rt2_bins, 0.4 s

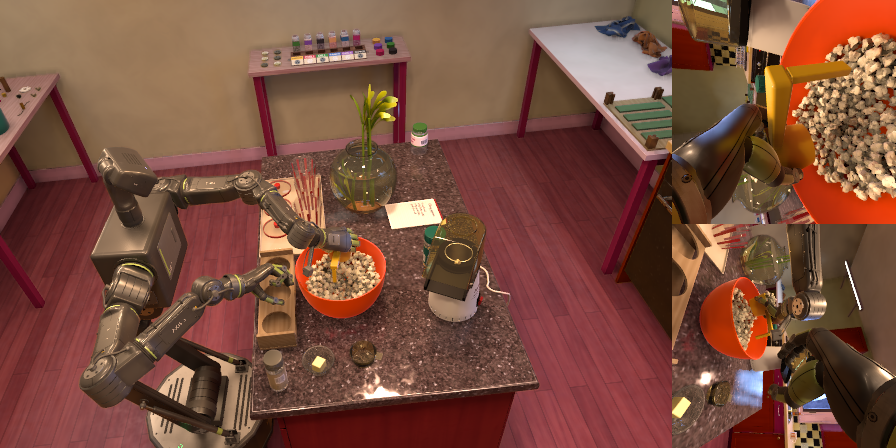R 472 -236 1198, 71 -7 -70, 34 91 25, 42, tips 15 19 124, 24 75 125, 6 76 125, -10 40 66, -21 39 59. L 621 27 1090, -1 63 -78, -100 4 5, 68, tips 16 -7 125, 21 -89 126, 4 -90 126, -13 -91 121, -28 -85 109. Base. Camera 671 -1177 2267, -3 75 -66, 100 -2 -7

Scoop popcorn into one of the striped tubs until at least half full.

0 128 128 128 128 128 128 143 128 128 128 128 128 128 128 128 128 128 128 128 128 128 128 127 119 130 73 137 128 115 128 128 128 128 128 128 128 128 128 128 128 128 128 128 128 128 128 128
